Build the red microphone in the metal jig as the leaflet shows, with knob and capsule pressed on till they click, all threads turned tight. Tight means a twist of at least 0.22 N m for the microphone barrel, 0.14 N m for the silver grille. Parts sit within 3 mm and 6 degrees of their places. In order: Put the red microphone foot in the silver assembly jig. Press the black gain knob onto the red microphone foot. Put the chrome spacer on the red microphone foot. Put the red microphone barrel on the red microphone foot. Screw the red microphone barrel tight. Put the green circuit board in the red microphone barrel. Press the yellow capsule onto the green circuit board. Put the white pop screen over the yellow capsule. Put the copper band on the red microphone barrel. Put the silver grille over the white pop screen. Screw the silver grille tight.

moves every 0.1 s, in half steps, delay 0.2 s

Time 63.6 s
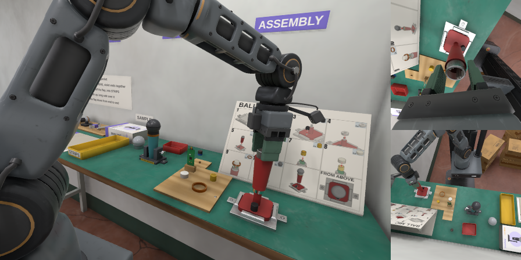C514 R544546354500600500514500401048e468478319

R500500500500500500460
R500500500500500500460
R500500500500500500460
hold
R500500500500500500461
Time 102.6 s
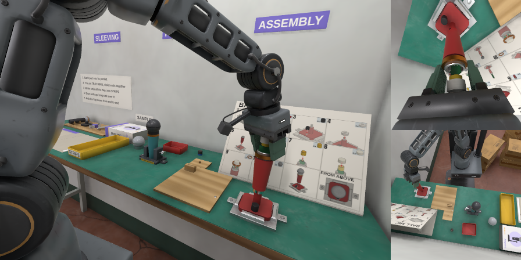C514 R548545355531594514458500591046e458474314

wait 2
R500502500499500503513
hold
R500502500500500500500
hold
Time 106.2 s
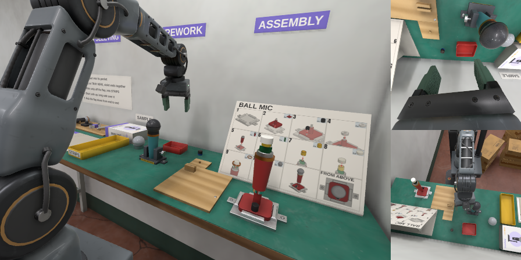C514 R478532428505598521401502513071e448479339

R412526562489466500500
R411528560487466501500
R412530557487466501500
R415536556487466499500
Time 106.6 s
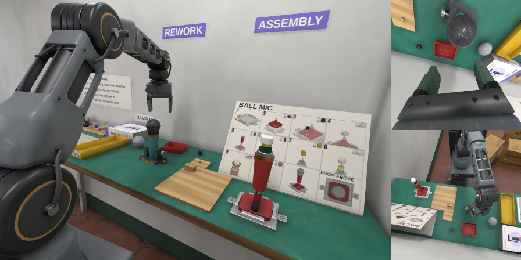C514 R462536439502599513400503492071e445484349

R425544549487466499500
R437556541487468501500
R449572534494480501500
R459584530498492501500
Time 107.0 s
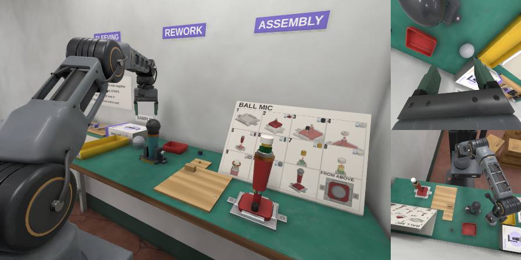C514 R444543450500600503405501468071e440497364

R472584521500498500500
R485578511
R495558504
R498538501
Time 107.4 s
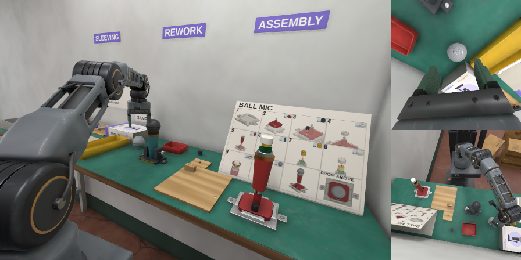C514 R435562457500600499409500459071e436508372

R500518500
hold
hold
hold
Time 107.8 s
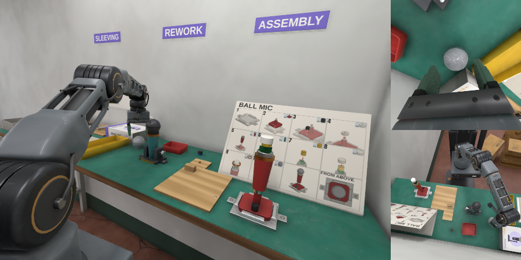C514 R434569457500600500409500459071e436509372

hold
R501512497
R501528497
R501542497
R502546499
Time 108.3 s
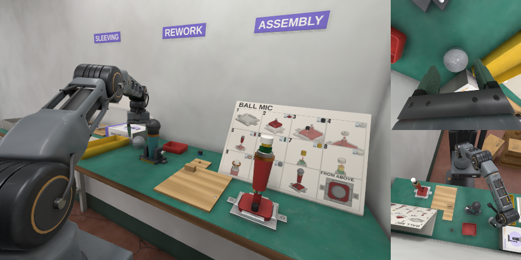C514 R434571457500600500409500459071e436509372

R502540499
R500532500
R500524500
R500518500
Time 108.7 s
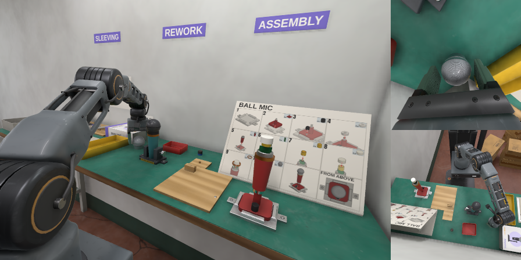C514 R435580456500600500409500459071e436511374

R500510500
hold
hold
R500500500500500500460
